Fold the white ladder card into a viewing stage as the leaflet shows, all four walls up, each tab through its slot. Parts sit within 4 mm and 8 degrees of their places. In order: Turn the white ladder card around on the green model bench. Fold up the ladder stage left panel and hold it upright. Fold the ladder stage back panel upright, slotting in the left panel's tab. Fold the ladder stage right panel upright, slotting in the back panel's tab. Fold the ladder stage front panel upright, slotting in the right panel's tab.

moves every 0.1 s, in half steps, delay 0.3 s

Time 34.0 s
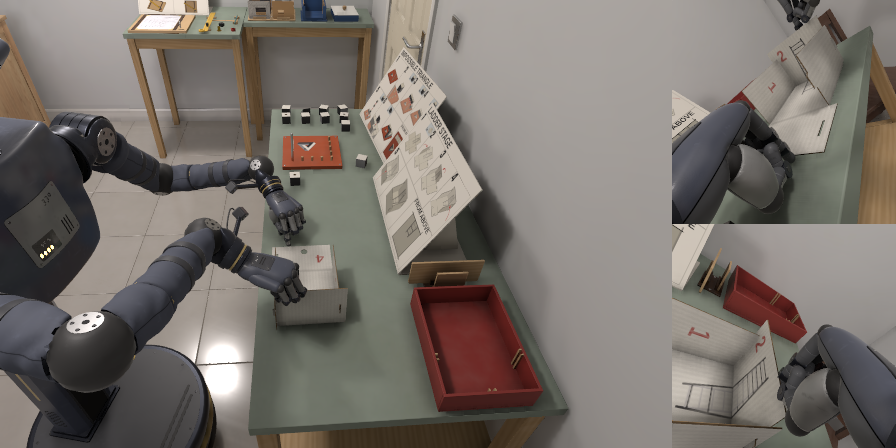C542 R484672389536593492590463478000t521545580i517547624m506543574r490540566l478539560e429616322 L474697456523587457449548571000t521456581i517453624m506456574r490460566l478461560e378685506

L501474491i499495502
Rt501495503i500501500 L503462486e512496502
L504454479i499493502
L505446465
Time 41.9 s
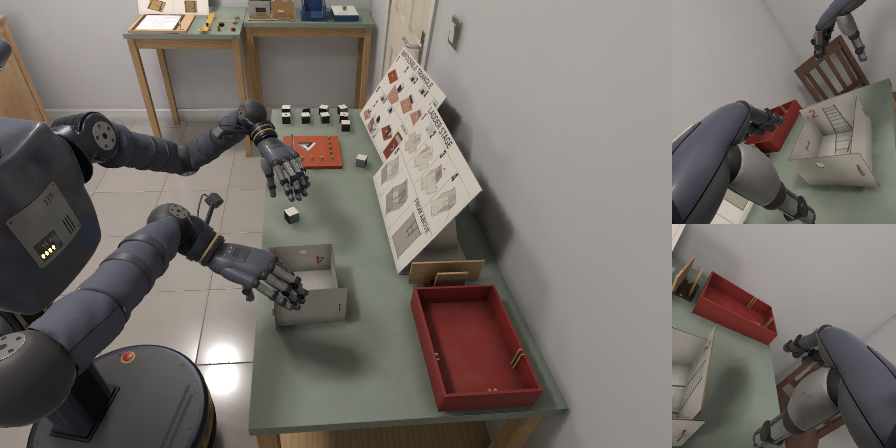C542 R477653375536593491590463478096t515489623i521601626m504605625r488603622l472602604e421604306 L473653451523587457449548571096t515512623i521394624m504394625r487393621l473398603e395672513

hold
hold
hold
hold
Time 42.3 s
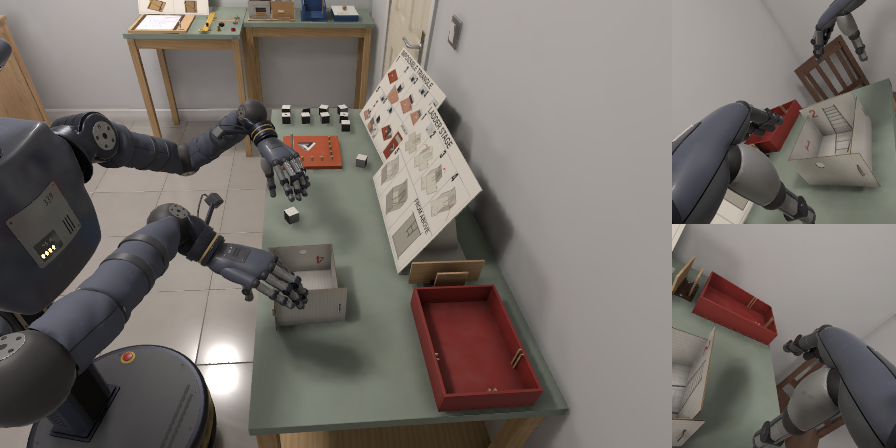C542 R477653375536593491590463478096t515488623i521601626m504606625r487607621l472604603e421604306 L473653451523587457449548571096t515512623i521394624m504394625r487393621l473398603e395672513

hold
hold
hold
hold
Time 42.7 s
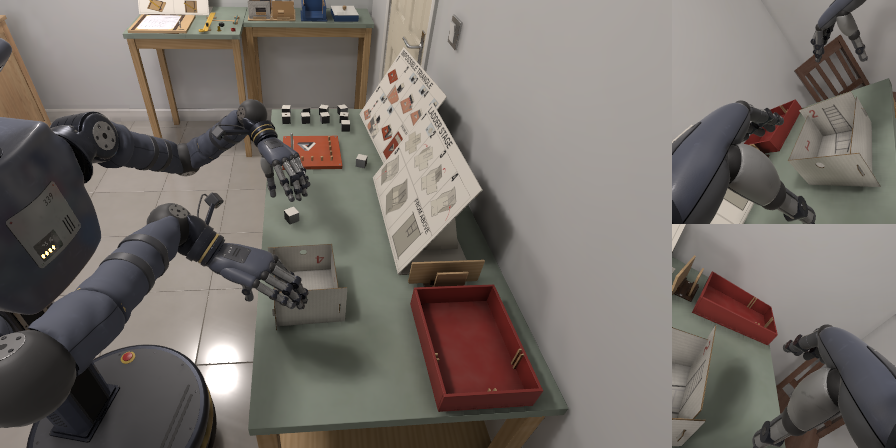C542 R477653375536593491590463478096t515488623i521601626m504606625r487607621l472604602e421604306 L473653451523587457449548571096t515512623i521394624m504394625r487393621l473398603e395672513

hold
hold
hold
hold
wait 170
done
